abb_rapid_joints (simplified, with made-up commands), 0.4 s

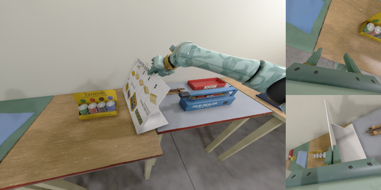R joints 102 37 -85 94 94 -55 -108, 635 -70 1124, 57 54 -62, 25 -83 -49, 3. L joints 124 107 -90 126 131 -123 -104, 334 500 1097, 32 9 -94, 26 -97 -1, 70. Torso joints 316. Base. Camera 161 -4 1362, 77 -4 -64, -5 -100 0
T_ROB_R: MoveAbsJ [102.1,37.0,-85.1,93.6,94.2,-55.3,-107.9], v10, fine, tool0;
T_ROB_R: g_MoveTo 2.7;
T_ROB_L: MoveAbsJ [124.4,106.6,-89.7,126.0,130.7,-123.4,-104.4], v10, fine, tool0;
T_ROB_L: g_MoveTo 70.5;
Set_torso [315.7];
Set_base [0.0,0.0,0.0];

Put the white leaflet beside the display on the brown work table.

T_ROB_R: MoveAbsJ [102.1,49.3,-78.3,99.8,115.0,-61.2,-128.4], v300, fine, tool0;
T_ROB_R: g_MoveTo 0.0;
T_ROB_L: MoveAbsJ [124.4,106.6,-89.8,126.0,130.6,-123.3,-104.5], v10, fine, tool0;
Set_base [0.0,-0.1,0.0];
